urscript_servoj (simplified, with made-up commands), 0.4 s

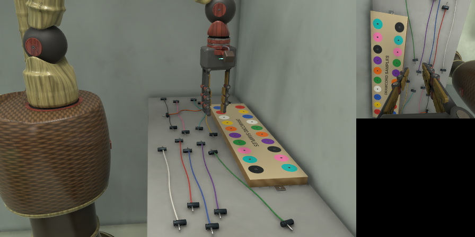R joints 33 12 26 97 0 45 -117, 483 -295 164, 0 0 -100, -99 11 0, 41. Torso joints 204. Base. Camera 56 -1056 475, 35 86 -37, 93 -37 0
servoj([0.5802, 0.2057, 0.4515, 1.6970, 0.0038, 0.7888, -2.0447])
rq_move(177)
set_torso([0.204])
set_base([0.000, 0.000, 0.0000])

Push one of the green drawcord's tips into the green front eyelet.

servoj([0.5814, 0.2236, 0.4661, 1.6956, 0.0043, 0.7597, -2.0551])
set_base([0.000, 0.000, 0.0002])
